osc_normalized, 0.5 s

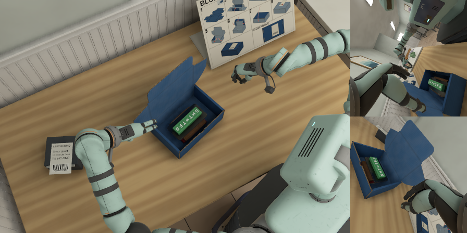R 476 -198 180, 5 1 -100, 93 37 5, 1, tips 13 34 104, 17 54 105, 4 42 105. L 551 189 256, 14 -45 -88, 41 84 -37, 71, tips 13 3 105, 18 -81 105, 4 -81 106. Base. Camera 163 402 1323, 30 -27 -91, -70 -71 -2

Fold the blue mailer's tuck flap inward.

[0.174, 0.671, 0.577, 0.037, -0.141, -0.359, 0.99, 0.000, 0.000, 0.000, 0.000, -0.045, 0.001, 0.000, 0.000, 0.000, 0.161, -0.054, 0.001, 0.000, 0.000, 0.000, -0.77, 0.000, 0.000, 0.000, 0.000, 0.000, 0.000, 0.000, 0.000, 0.000, 0.000, 0.000, 0.000]
